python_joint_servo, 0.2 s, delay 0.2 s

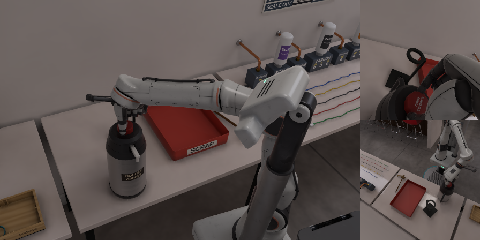R joints -48 4 102 -58 72 66, 513 336 1109, 3 7 -100, 93 -38 0, 27, tips 22 34 176, 22 101 178, 9 64 89, -14 60 80, -31 59 72. Torso joints 504. Base. Camera -403 531 1986, 68 -30 -67, -35 -93 7
arm.servo_j([-0.836, 0.065, 1.789, -1.020, 1.265, 1.160])
arm.gripper.move(0.027)
arm.move_thumb(0.022, 0.034, 0.176)
arm.move_index(0.022, 0.101, 0.178)
arm.move_middle(0.009, 0.064, 0.089)
arm.move_ring(-0.014, 0.060, 0.080)
arm.move_little(-0.031, 0.059, 0.072)
torso.move(0.504)
base.move(0.000, 0.000, 0.000)

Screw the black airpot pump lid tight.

arm.servo_j([-0.886, 0.251, 1.578, -1.182, 1.727, 1.420])
arm.gripper.move(0.012)
arm.move_thumb(0.024, 0.061, 0.169)
arm.move_index(0.025, 0.074, 0.171)
arm.move_ring(-0.015, 0.060, 0.080)
